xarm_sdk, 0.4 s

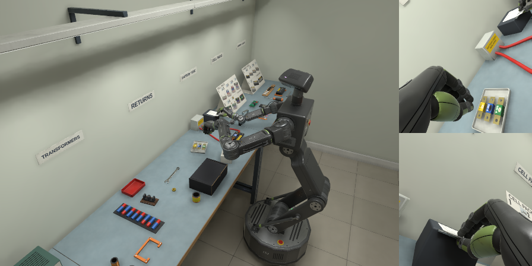R 704 -324 82, 87 -2 -50, 49 -17 86, 0, tips 15 39 124, 20 52 124, 4 55 127, -12 55 122, -28 52 110. L 558 127 170, 33 -8 -94, -80 51 -32, 0, tips 15 -44 124, 21 -55 125, 4 -50 126, -12 -51 122, -28 -53 109. Base. Camera -222 1627 1185, 43 -74 -52, -87 -49 -1
right.set_servo_cartesian([704.2, -324.3, 82.1, 120.1, -7.9, 84.4])
right.set_gripper_position(0)
right.move_thumb(15.2, 39.4, 124.3)
right.move_index(20.4, 51.6, 124.0)
right.move_middle(4.1, 54.9, 126.6)
right.move_ring(-12.3, 55.4, 122.2)
right.move_little(-28.3, 51.7, 109.6)
left.set_servo_cartesian([558.4, 127.1, 170.0, -161.0, 6.1, -120.3])
left.set_gripper_position(0)
left.move_thumb(14.9, -43.9, 124.4)
left.move_index(20.7, -54.5, 125.4)
left.move_middle(3.6, -50.4, 125.8)
left.move_ring(-12.4, -51.2, 121.8)
left.move_little(-28.0, -52.6, 108.8)
base.move(0.0, 0.0, 0.0)

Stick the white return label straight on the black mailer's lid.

right.set_servo_cartesian([699.2, -324.0, 91.8, 120.3, -8.2, 84.4])
right.move_thumb(16.0, 52.1, 119.6)
right.move_index(20.3, 49.5, 123.9)
right.move_middle(4.5, 47.9, 123.6)
right.move_ring(-12.0, 52.2, 121.2)
right.move_little(-27.9, 49.8, 108.9)
left.set_servo_cartesian([559.0, 126.9, 169.8, -161.0, 6.0, -120.3])
left.set_gripper_position(4)
left.move_thumb(14.9, -48.4, 122.9)
left.move_index(21.3, -52.0, 124.8)
left.move_middle(3.8, -48.8, 125.2)
left.move_ring(-12.1, -50.4, 121.7)
left.move_little(-27.9, -52.5, 108.7)
